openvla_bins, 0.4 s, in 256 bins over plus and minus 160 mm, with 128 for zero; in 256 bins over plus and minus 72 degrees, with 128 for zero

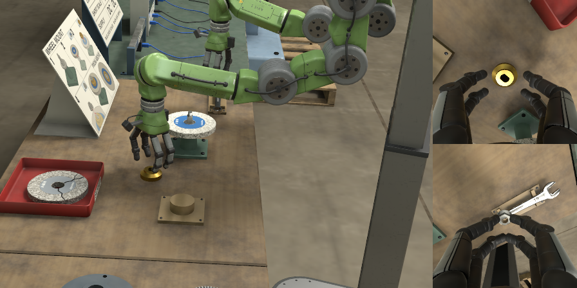R 1 -222 2140, -5 89 45, 48 -37 79, 14, tips 19 -15 146, 18 16 146, -18 7 142, -18 -4 143. L -172 42 1757, -6 89 45, -66 -38 65, 62, tips 18 39 147, 18 -39 146, -18 -38 146, -18 39 147. Base. Camera 895, 6 -89 -45

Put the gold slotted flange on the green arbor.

128 128 128 128 128 128 1 128 128 128 128 128 128 128 128 128 128 128 128 127 142 136 128 129 128 126 128 128 128 128 128 128 128 128 128 128 128 128 128 128 128
